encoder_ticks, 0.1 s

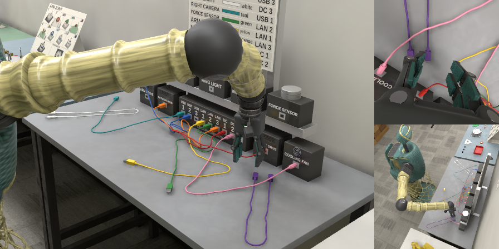R joints 127 60 32 103 -78 -57 12, 718 -465 70, 9 3 -100, -33 94 0, 56. Torso joints 643. Camera -380 -1265 751, 66 64 -39, 70 -71 1
3497,2730,2409,3224,1158,1397,2190,56,643

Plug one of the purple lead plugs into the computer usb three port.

3491,2761,2402,3214,1155,1393,2041,56,643
